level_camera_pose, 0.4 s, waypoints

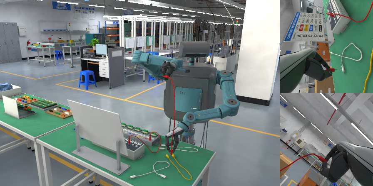R 131 262 1197, -41 63 -65, -37 -77 -51, 1, tips 19 35 106, 19 56 108, 6 45 62. L 191 694 1156, -5 82 -57, 100 5 0, 0, tips 15 -37 124, 16 -58 125, 7 -44 65. Base. Camera 832, 0 28 96, 100 -1 0
R533565549459563435463423449001t500500500i500500500m500500500 L548673539495582443600505500000t500500500i500500500m500500500 B500500500

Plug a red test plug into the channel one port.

R541566548470574440453434442000t502517490i504483486 L568662539507582444598505520000t503476490i505523490m500499497
